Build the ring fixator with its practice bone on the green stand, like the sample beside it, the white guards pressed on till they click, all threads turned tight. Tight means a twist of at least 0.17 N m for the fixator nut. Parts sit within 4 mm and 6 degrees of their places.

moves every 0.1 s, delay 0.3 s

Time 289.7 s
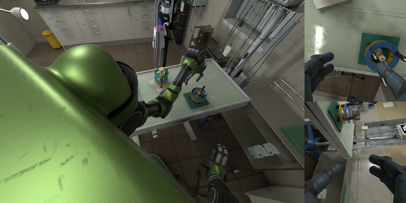C556 R583653273547517587508401515049t500466645i512533646m488533646e519644153 L568645387493600499596507529086t500552646i512449647m488449647e510636327 E552557

L437518487500499499500
L438519487
L438520487
L438521487500500500500
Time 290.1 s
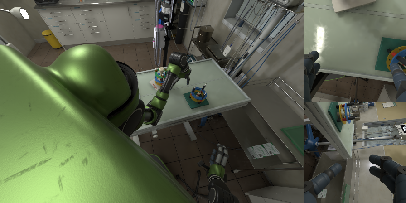C556 R584653274547517587508401515049t500466645i512533646m488533646e519644153 L546651383494600499596506529126t500574646i512427647m488427647e496646319 E552557

L438521487500499500500
L439521487500499499500
L440522487
L440523488
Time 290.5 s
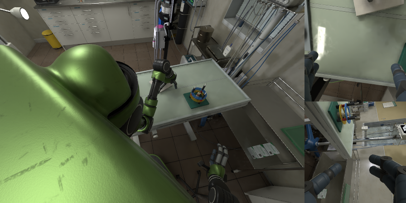C556 R584653274547517587508401515049t500466645i512533646m488533646e520644153 L521659379496600500596504529126t500575645i512426647m488426646e482653306 E552557

L440524488500500500500
L439524488500499499500
L440525488
L441526488
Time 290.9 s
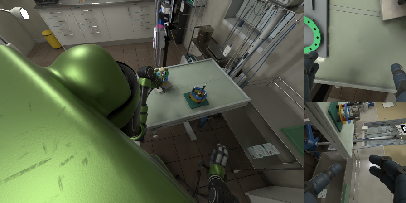C556 R584653274547517587508401515049t500466645i512533646m488533646e520644153 L500667375497600499595503530126t500575645i512426647m488426646e475655295 E552557

L442527488501500500500
L444528488
L448528489501499500500
L460526491500499500500
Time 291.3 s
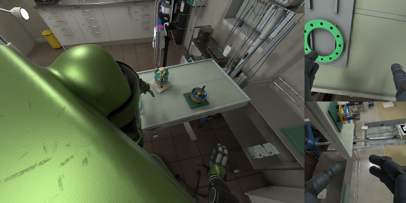C556 R584653274547517587508401515049t500466645i512533646m488533646e520644153 L479676371499600500595501531126t500575645i512426647m488426646e473656288 E552557

L472523494
L486514497500500500500
L494506498
L499501499
